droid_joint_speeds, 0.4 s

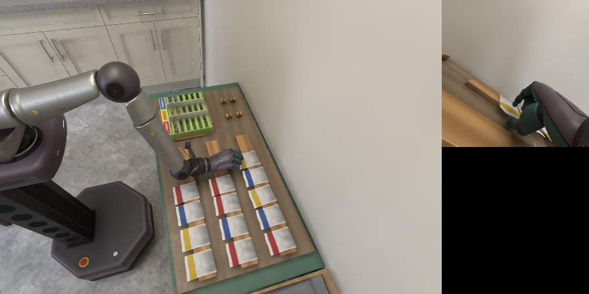R joints 4 79 -15 83 -12 -65 19, 730 -96 42, 69 3 -72, 72 3 69, 13, tips 15 27 124, 16 66 126, 7 43 73, -10 40 66, -21 39 59. Torso joints 710. Base. Camera 519 -515 808, 18 54 -82, 96 -26 3

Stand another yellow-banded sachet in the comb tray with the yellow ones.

[0.00, 0.04, 0.01, -0.12, 0.00, 0.08, 0.01, 0.87, 0.000, 0.000, 0.000, 0.000, 0.000, 0.000, 0.000, 0.000, 0.000, 0.000, 0.000, 0.000, 0.000, 0.000, 0.000, 0.000, 0.000, 0.000, 0.000]
